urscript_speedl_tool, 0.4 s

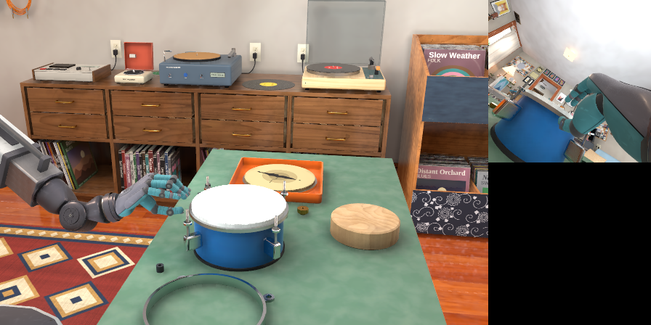R -140 478 1045, 94 34 -2, 34 -94 -1, 32, tips 15 24 122, 21 71 123, 4 71 123, -13 72 120, -27 73 108. Base. Camera 592, 0 35 94, 100 0 0

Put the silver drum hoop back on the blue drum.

speedl(in_tool([-0.090, 0.050, -0.092, 0.43, -0.01, 0.02]), a=5)
rq_move(201)
set_thumb([0.000, 0.015, 0.000])
set_index([0.000, -0.016, 0.000])
set_middle([0.000, -0.015, 0.000])
set_ring([0.000, -0.015, 0.000])
set_little([0.000, -0.014, 0.000])
set_base([0.000, 0.000, 0.000])
